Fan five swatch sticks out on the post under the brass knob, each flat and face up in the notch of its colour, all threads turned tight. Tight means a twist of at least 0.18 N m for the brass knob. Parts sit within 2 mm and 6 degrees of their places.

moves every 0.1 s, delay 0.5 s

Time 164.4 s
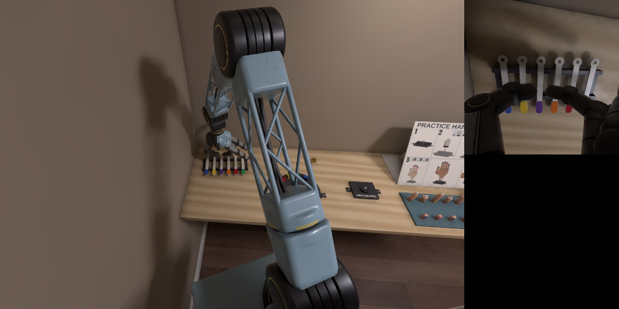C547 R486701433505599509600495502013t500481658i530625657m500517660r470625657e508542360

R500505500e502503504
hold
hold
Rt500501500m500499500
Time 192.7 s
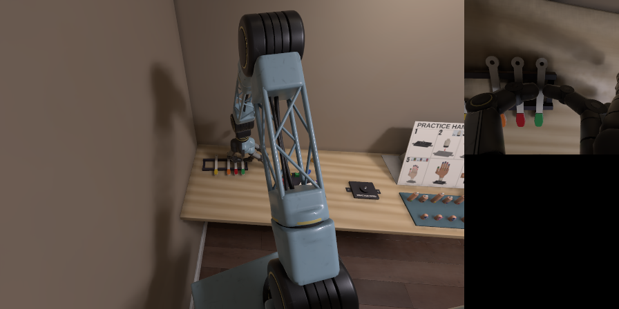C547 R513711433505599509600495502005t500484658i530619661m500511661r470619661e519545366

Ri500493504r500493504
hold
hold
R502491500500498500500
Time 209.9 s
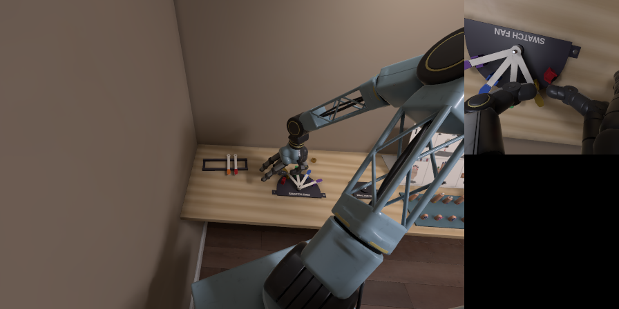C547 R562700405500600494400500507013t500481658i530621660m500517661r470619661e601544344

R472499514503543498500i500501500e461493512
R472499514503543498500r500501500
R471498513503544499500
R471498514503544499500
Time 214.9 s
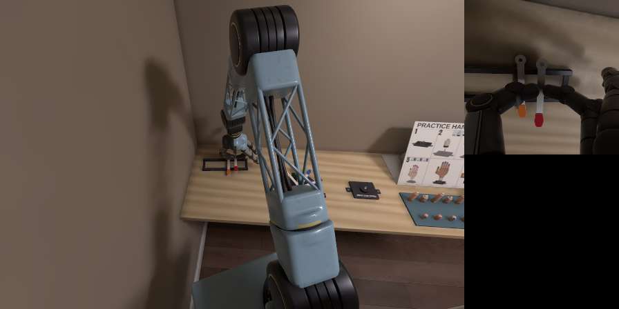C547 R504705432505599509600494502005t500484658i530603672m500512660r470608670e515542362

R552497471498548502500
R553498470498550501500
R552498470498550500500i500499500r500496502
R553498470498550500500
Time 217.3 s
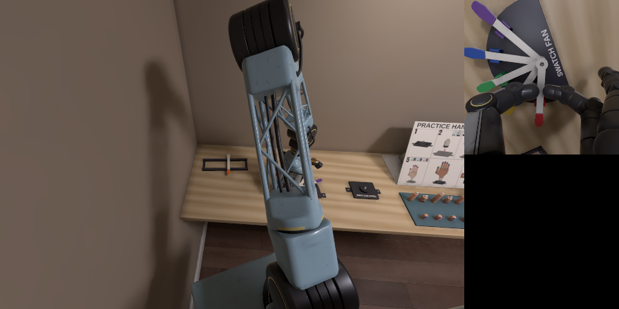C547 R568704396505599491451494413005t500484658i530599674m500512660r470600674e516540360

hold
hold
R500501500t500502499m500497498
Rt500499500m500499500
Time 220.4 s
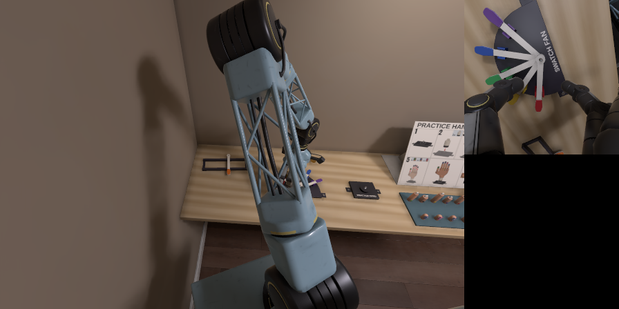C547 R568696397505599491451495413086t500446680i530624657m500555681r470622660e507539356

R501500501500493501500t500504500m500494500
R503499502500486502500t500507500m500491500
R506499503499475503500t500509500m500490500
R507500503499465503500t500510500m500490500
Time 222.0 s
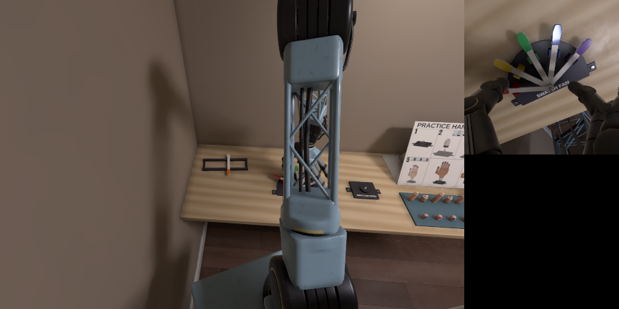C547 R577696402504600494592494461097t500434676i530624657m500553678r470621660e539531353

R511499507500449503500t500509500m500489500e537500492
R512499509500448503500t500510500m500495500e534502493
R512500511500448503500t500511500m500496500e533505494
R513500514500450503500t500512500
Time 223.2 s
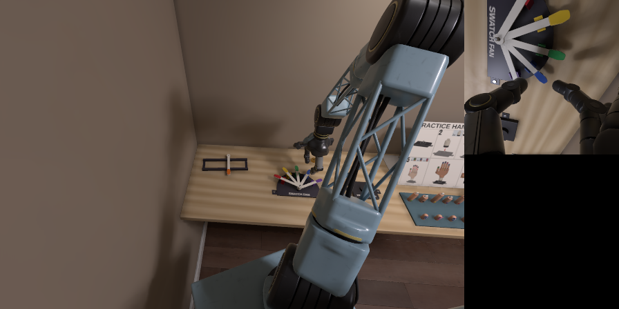C547 R593696417501600498467502594039t500465676i530624657m500527678r470621661e581536348

R514511523501464501500t500499501i500502498
R510518517501474500500e522525507
R505519509501487500500e514518507
R501516503501496500500e505510506
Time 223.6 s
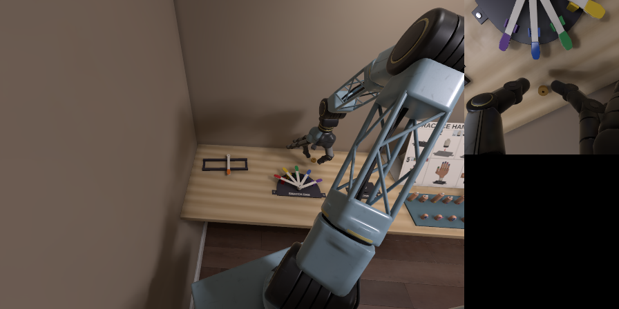C547 R599696427500600499418501558032t500469675i530624658m500524677r470621660e592542348

hold
R499502500
hold
hold
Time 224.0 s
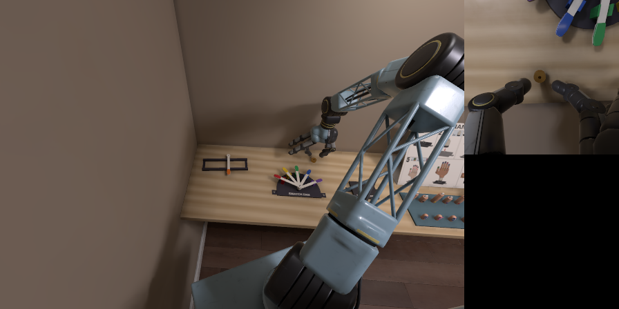C547 R605702436500600499401500513035t500470676i530625657m500528678r470624657e605555352

R501505499501499500500
R502509499
R501511499500499500500
R500510500
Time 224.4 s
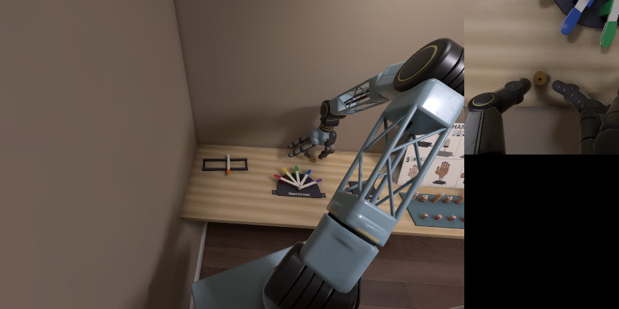C547 R605704437500600500401500513036t500470676i530625657m500528678r470624657e605556353

R500508500
R500506500
R500504500
hold
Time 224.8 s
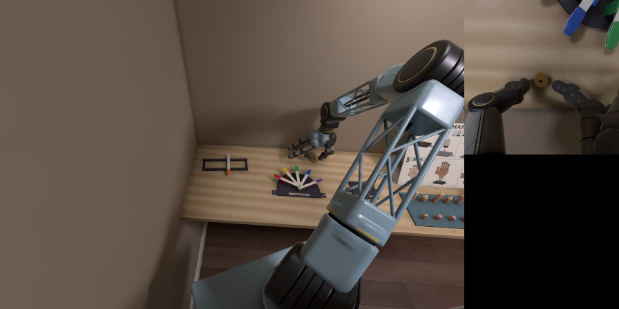C547 R605707437500600501401500512036t500470676i530625657m500528678r470624657e605557353

hold
Rt500501500m500498500
Rt500504500m500495500
Rm500495500
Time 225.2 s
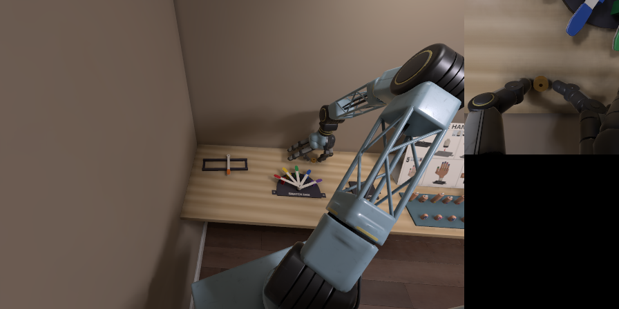C547 R605710436500600500401500511036t500470676i530625657m500528678r470624657e606559355

Rt500504500m500495500
Rt500504500m500495500
Rt500504500m500495500
Rt500504500m500495500
Rt500501500m500497499
Rt500503499i500496503m500493497r500497503
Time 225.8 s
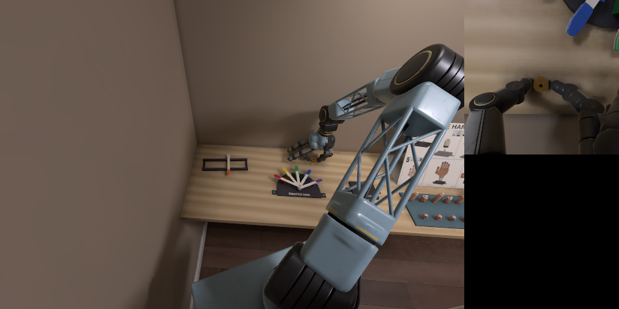C547 R605710436500600500401500511030t500472676i530625657m500525678r470624657e606559355

Rt500506498i500493506m500489496r500493506
R500499500t500507497i500493506m500488495r500493506
R500494500t500508497i500492506m500488496r500492506
R500489500i500492506r500492506
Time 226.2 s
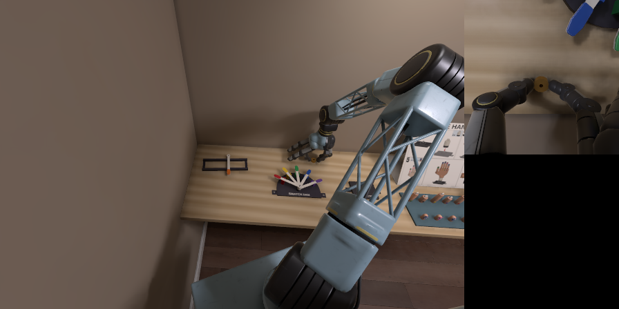C547 R605710436500600500401500511023t500475676i530625657m500521679r470624657e606559355

R500486500i500492506r500492506
R500488500i500492505r500492505
R500493500t500507498i500492505r500492505
Ri500492505r500492505
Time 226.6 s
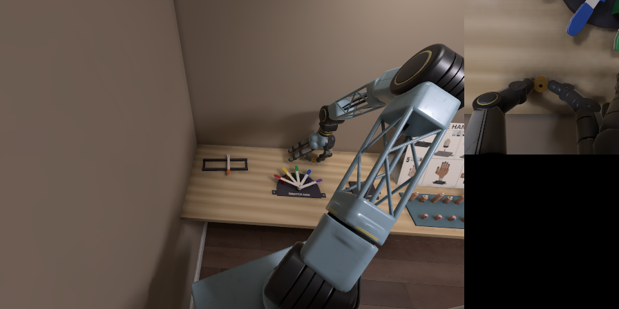C547 R605710436500600500401500511021t500476676i530619661m500520678r470619662e606559355

Ri500492505r500492505
Ri500492504r500493504
R499498500
R500491500
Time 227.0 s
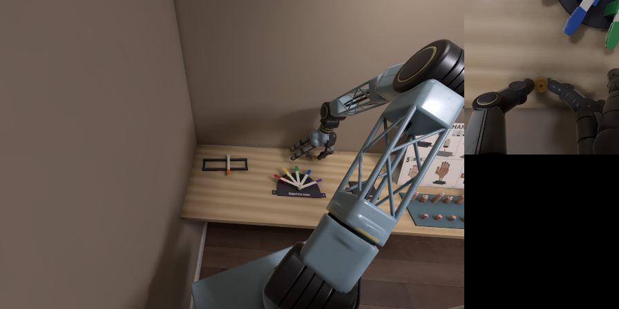C547 R605705437500600501401500511021t500476675i530610668m500520678r470610668e605556353

R499484498i500497501r500498501
R492479488500498500500
R484480476500497500500
R477486464500495500500
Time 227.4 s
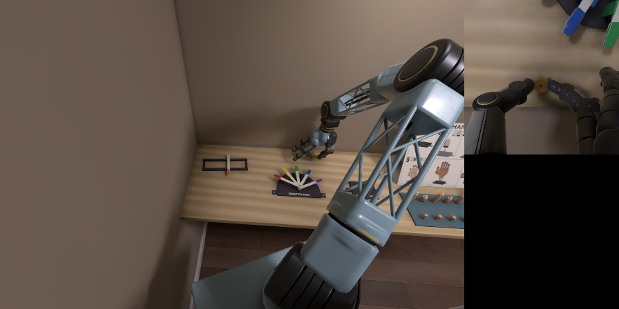C547 R605705437500600500401500511021t500476675i530600674m500520678r470600674e605556353

R472494456500494500500
R469498453499494500500
R469498453499494501500e488478481
R469498453499494501500e489479481
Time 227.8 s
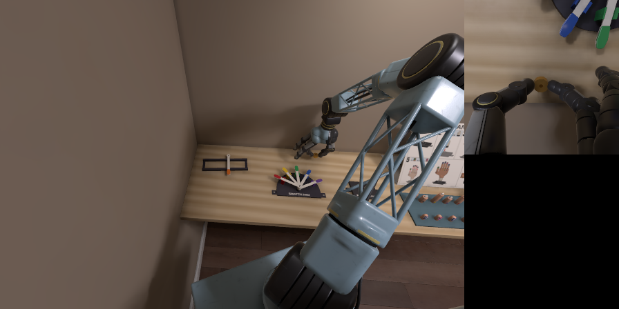C547 R604699434500600500401500510021t500476675i530596676m500520678r470598675e604551349

R470499453499494501500e487480482
R472499458500494500500e485482485
R476500465500495500500
R485505477499497501500
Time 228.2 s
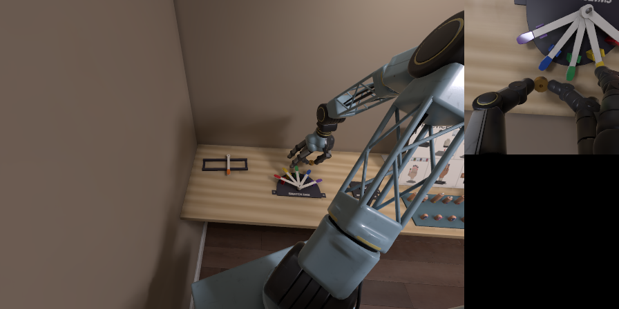C547 R593696417501600501400501502021t500476675i530595676m500520678r470597676e598539341

R493510489
R498508497
hold
hold
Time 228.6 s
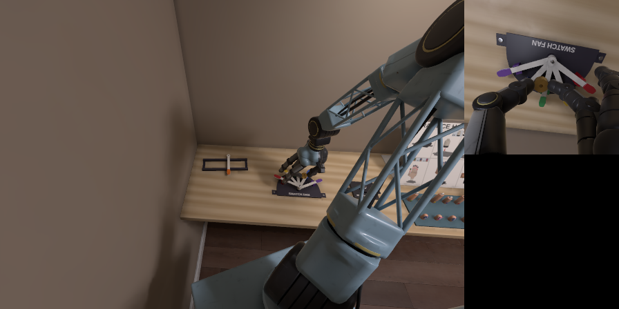C547 R580695398500600501400501493021t500476675i530595676m500520678r470597676e591530333

hold
hold
R500500500
R501501500
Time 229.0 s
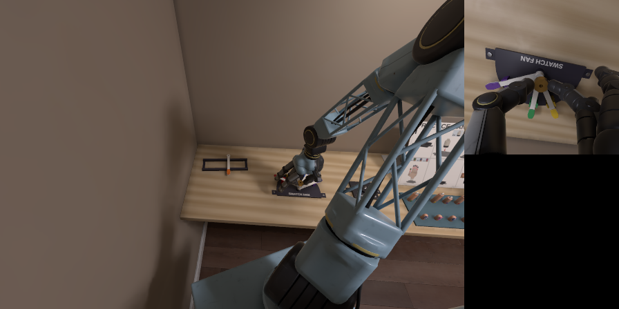C547 R576698391500600500400500491021t500476675i530595676m500520678r470597676e589529333

R503502500
hold
hold
R500500500
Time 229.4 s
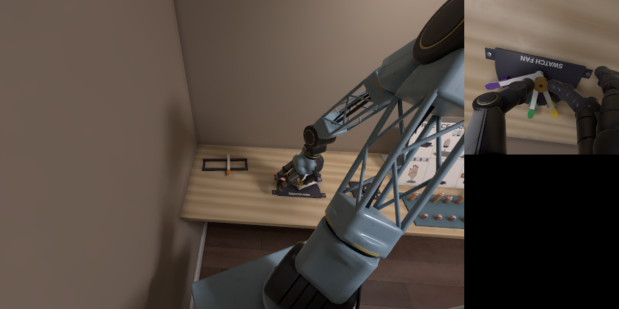C547 R576698392500600500400500491021t500476675i530595676m500520678r470597676e590530334

hold
hold
R500501499
R500503499
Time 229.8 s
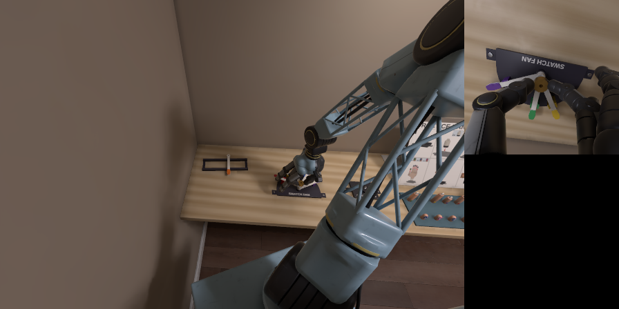C547 R577699392500600500400500491021t500476675i530595676m500520678r470597676e590530334

R500504500
R500503500
R500503500
R500503500
R500502500
hold
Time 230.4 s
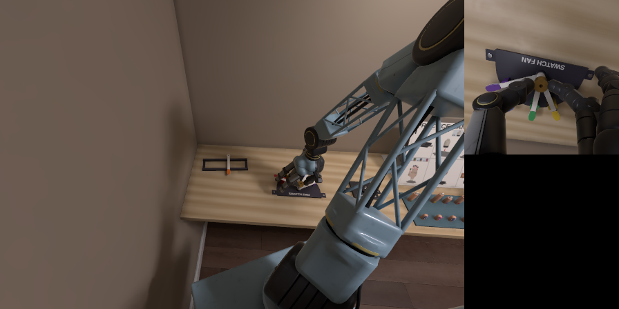C547 R577700391500600500400500491021t500476675i530595676m500520678r470597676e590530334

hold
R500500500500514499500
R500499500500530499500t500508498m500487496r500499500
R500499500500543500500
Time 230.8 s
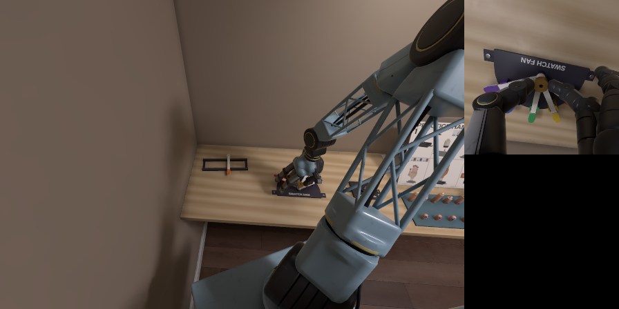C547 R577701391500600500400500491021t500476675i530595676m500520678r470597676e590531336

R501500500500551500500t500509497r500499500
R501499500500556500500r500498500
R500499500500558499500
R501499500500558499500
R501499500500558499500
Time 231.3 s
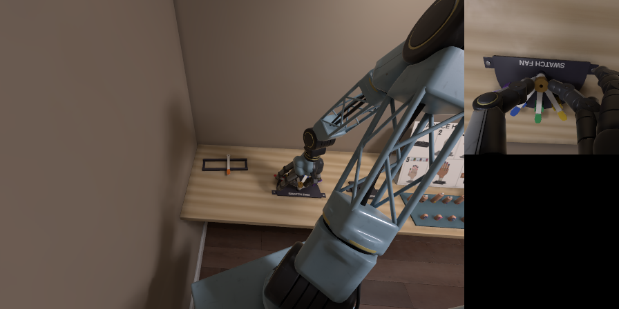C547 R577701391500600500402500520021t500476676i530595676m500519678r470597676e585529337

R501499500500558500500
R501499500500558500500
R501499500500558499500
R501499499500558499500
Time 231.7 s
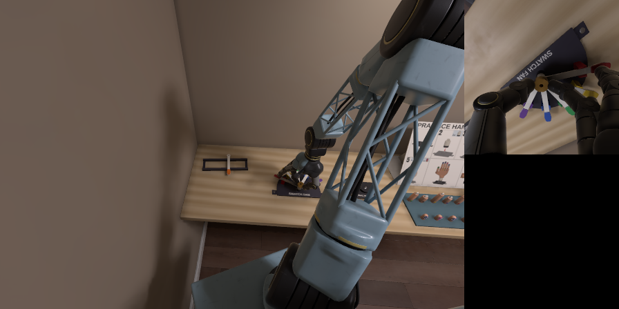C547 R577701392500600501440499580020t500477675i530595676m500520678r470594676e576528340

R501500499500558500500
R501499499500558500500e479502507
R501499499500558499500
R501499499500558499500
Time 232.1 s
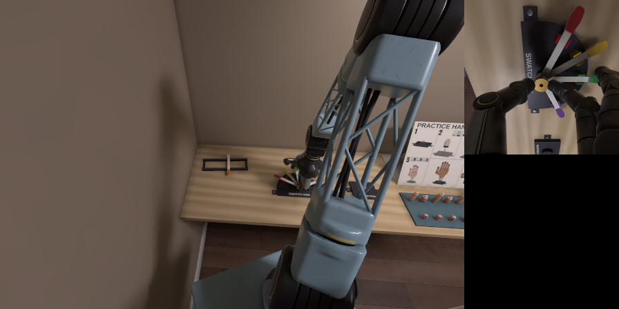C547 R577701392500600501522499597020t500477676i530595676m500520678r470594676e565527344

R501499499500558500500
R501499499500558500500
R501499499500557499500
R500500500500556499500
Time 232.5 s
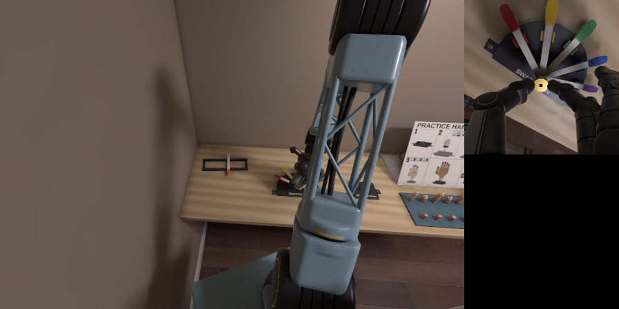C547 R577701392500600500589500546020t500476676i530595676m500519678r470594676e555527347

R501499500500555499500
R501499500500554499500e475508507
R501499500500552499500
R501499499500551500500
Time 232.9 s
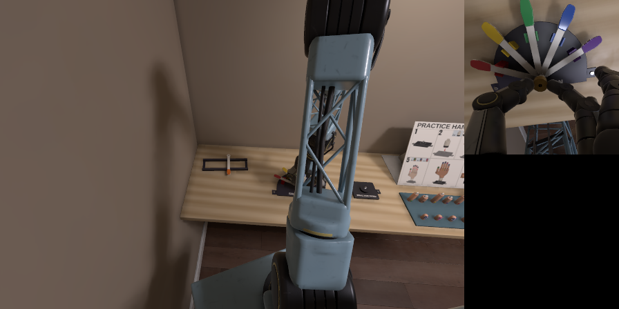C547 R577701391500600500587500451020t500475676i530595676m500518678r470594676e541529352

R501500500500550500500
R501500500500549499500
R501500499500548499500
R501500499500543499500
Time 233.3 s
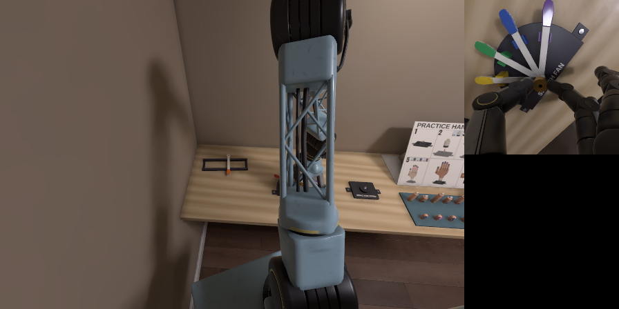C547 R577701391500600500534500406020t500475676i530595676m500519678r470594676e532532354

R501500499500537500500t500506498m500489496
R501499500500523500500t500502499m500496498
Rt500499500m500499500
R501499499m500499500
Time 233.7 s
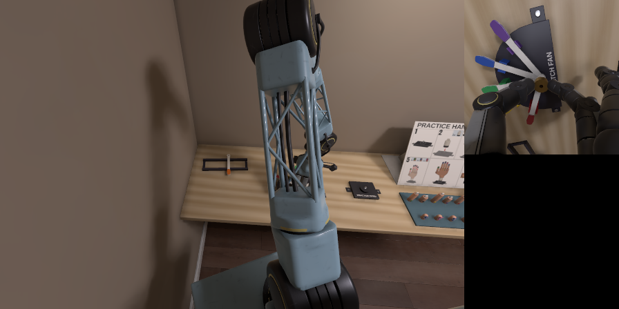C547 R577701391500600500460500408020t500477675i530595676m500520679r470594676e521536357

R500500499499498500500t500498500m500499499
R500500499499486500500t500498500m500500499
R500500500500472500500t500496500i500502499m500502499r500502499
R501500499500461500500t500496500m500504500
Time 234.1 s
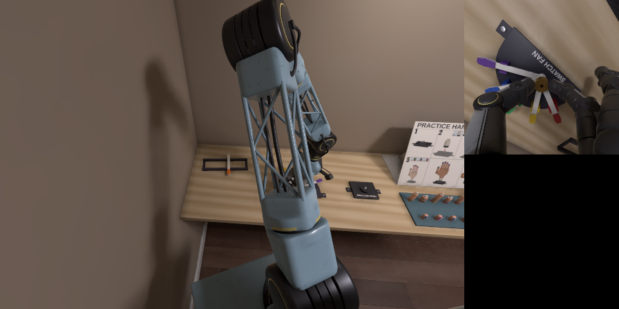C547 R577700391500600501419500441021t500477675i530595676m500521679r470594676e514540360

R500500499500454500500t500498500
R500500500500451501500i500509496m500503500r500509496
R500500500500450501500i500516491m500501499r500518490
R500500500500449500500i500516490r500517490
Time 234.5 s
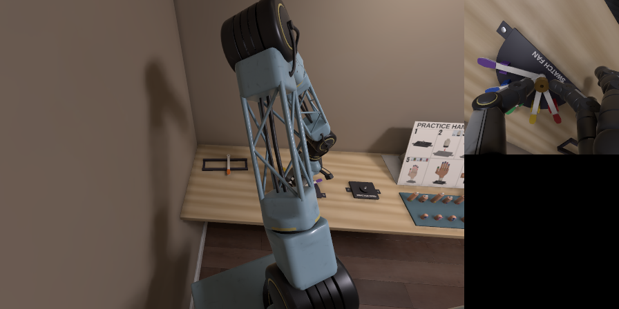C547 R577700391500600500423500436024t500475675i530595676m500522679r470594676e514540359

R499499500500448500500i500516489r500515490
R500499500500448500500i500513491r500511492
R501500501500447501500i500509493r500508494
R500500500499445501500i500505496r500506495
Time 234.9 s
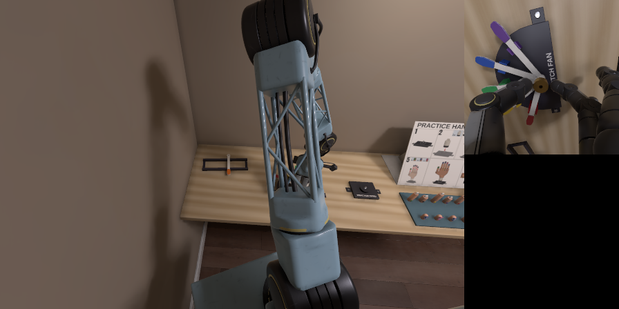C547 R577700391500600500487500401031t500472675i530601673m500526679r470600673e527534356

R500500500500443500500
R499500500500443500500m500499500
R500500500500443501500
R500500501500442501500
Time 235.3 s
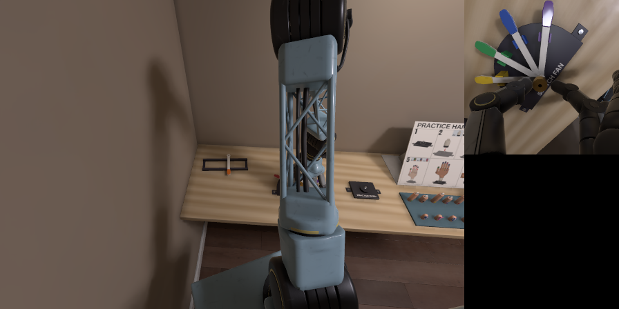C547 R577700391501600500552500415031t500472675i530619662m500526678r470617663e534531353

R500500500500442501500r500501500
R499499500500442501500i500500499
R500500500500442501500e529498491
R500500500500442500500i500501499
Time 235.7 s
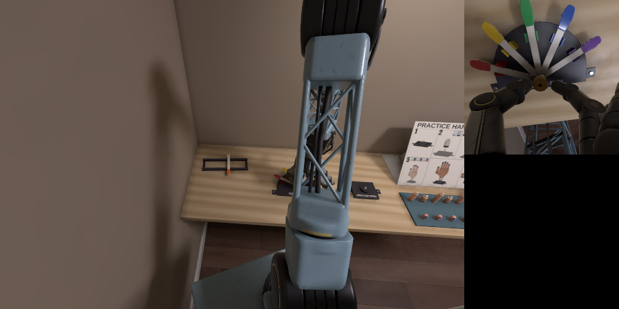C547 R577700391501600500600499493031t500472675i530624658m500526678r470623658e548528349

R500500500500442500500
R499500500499442501500
R500500500499442501500r500500499
R500500500500443501500
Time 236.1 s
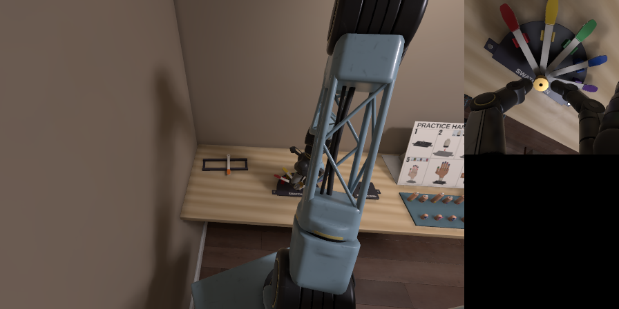C547 R577700392500600500577500564030t500472675i530623658m500525678r470625657e556527346

R499500500500443501500r500501499
R500500499500442500500e529504490
R500500500500443500500
R500500500500445501500
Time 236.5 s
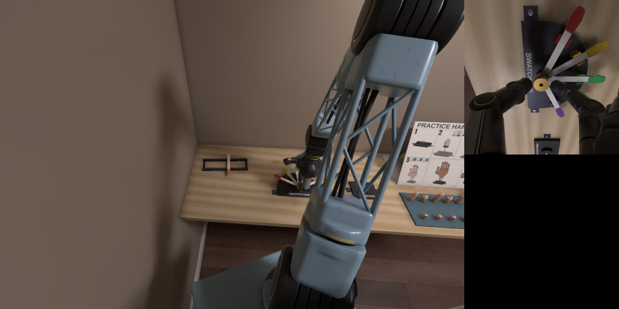C547 R577700392501600500500500600030t500472675i530625657m500525678r470624657e567527343

R499501500500452501500t500504500m500497500
R500501500500461501500m500496500
R500500500500476500500
Rt500504500m500496500
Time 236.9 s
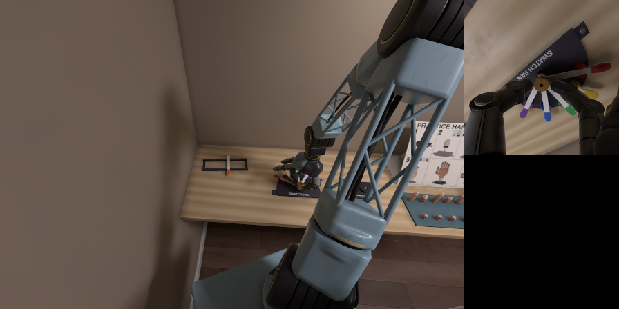C547 R577701391501600500424501565030t500472675i530625657m500525678r470625656e578528339

Rt500504500m500501500
Rt500500501m500499500
Rt500503499i500498502m500494498r500497502
R499500500500512500500t500506497i500493506m500488496r500493506
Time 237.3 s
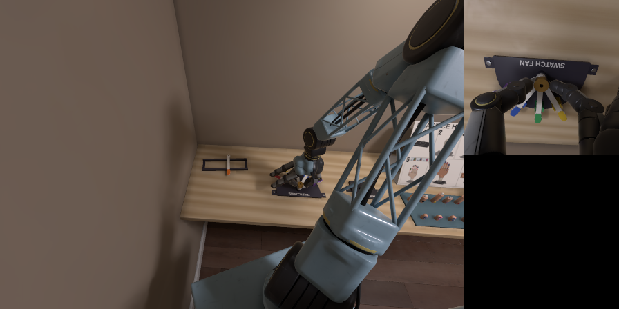C547 R577701392500600500400500498026t500474675i530625657m500523678r470625657e589531336

R499500500500527500500t500508497m500487496r500493506
R500500500500540500500i500492506r500492506
R500499500500550500500t500508497i500492506r500492506
R500499500500556500500i500492506r500492506
